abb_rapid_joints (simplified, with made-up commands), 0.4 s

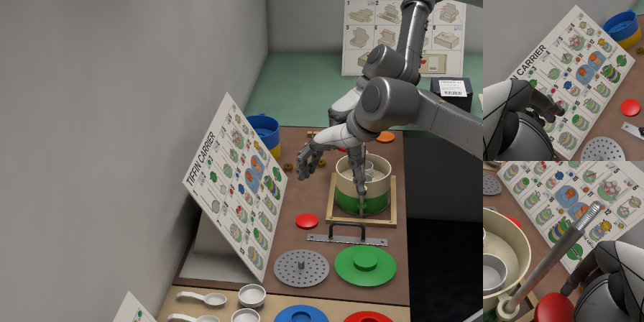R joints 83 60 -103 123 35 -45 81, 606 -115 104, 0 1 -100, 89 46 1, 35, tips 12 13 134, 16 82 136, 7 47 77, -11 44 69. L joints 73 87 -68 126 76 -53 39, 607 296 262, 0 0 -100, -91 42 0, 104, tips 9 10 133, 25 -112 135, 6 -113 135, -11 -113 131. Torso joints 699. Base. Camera 539 1319 950, 21 -82 -53, -98 -20 -7
T_ROB_R: MoveAbsJ [83.2,60.4,-103.2,123.3,34.6,-45.1,81.3], v10, fine, tool0;
T_ROB_R: g_MoveTo 35.2;
T_ROB_R: Set_thumb [12.5,13.1,133.8];
T_ROB_R: Set_index [16.4,81.9,135.5];
T_ROB_R: Set_middle [6.9,46.9,77.0];
T_ROB_R: Set_ring [-11.1,43.8,68.9];
T_ROB_L: MoveAbsJ [73.3,86.9,-67.9,126.3,76.0,-53.5,39.4], v10, fine, tool0;
T_ROB_L: g_MoveTo 103.7;
T_ROB_L: Set_thumb [8.8,9.9,133.1];
T_ROB_L: Set_index [24.9,-112.5,134.8];
T_ROB_L: Set_middle [6.5,-112.5,135.3];
T_ROB_L: Set_ring [-11.4,-113.2,131.3];
Set_torso [698.8];
Set_base [0.0,0.0,0.0];

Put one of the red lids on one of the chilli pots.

T_ROB_R: MoveAbsJ [90.3,48.9,-99.0,120.8,43.4,-64.1,98.4], v300, fine, tool0;
T_ROB_R: g_MoveTo 33.0;
T_ROB_R: Set_thumb [12.5,14.1,133.8];
T_ROB_R: Set_index [16.9,79.8,135.2];
T_ROB_R: Set_middle [6.9,46.9,76.4];
T_ROB_R: Set_ring [-11.1,43.8,68.4];
T_ROB_L: MoveAbsJ [73.3,87.0,-67.9,126.4,76.1,-53.5,39.4], v10, fine, tool0;
